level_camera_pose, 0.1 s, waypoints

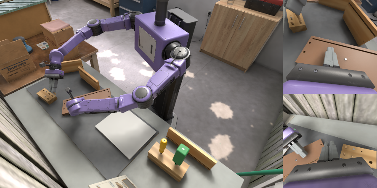R -504 743 692, -4 60 -80, -98 13 14, 6. L -364 800 659, -31 63 71, 91 -1 41, 0. Base. Camera 1624, 3 74 67, 100 -4 0
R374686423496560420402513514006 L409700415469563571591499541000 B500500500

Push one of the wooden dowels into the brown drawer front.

R383691417511559420402518499000 L409702415469564570592499540000
